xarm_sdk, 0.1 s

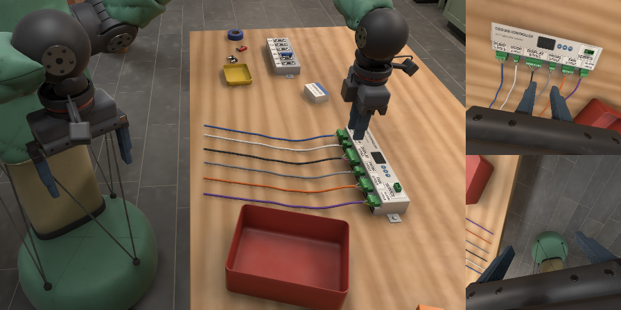R 640 -53 210, 0 0 -100, 0 -100 0, 110. L 779 453 133, -1 0 -100, 81 -59 0, 26. Camera 1134 -173 639, -58 48 -65, 63 77 0
right.set_servo_cartesian([640.0, -53.4, 210.2, 179.8, 0.1, 0.0])
right.set_gripper_position(850)
left.set_servo_cartesian([779.0, 452.8, 133.0, -179.8, 0.4, 54.1])
left.set_gripper_position(199)

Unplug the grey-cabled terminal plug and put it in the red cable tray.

right.set_servo_cartesian([639.5, -54.6, 210.3, 179.9, 0.1, 0.0])
left.set_servo_cartesian([795.5, 451.3, 111.0, -179.8, -0.1, 56.1])
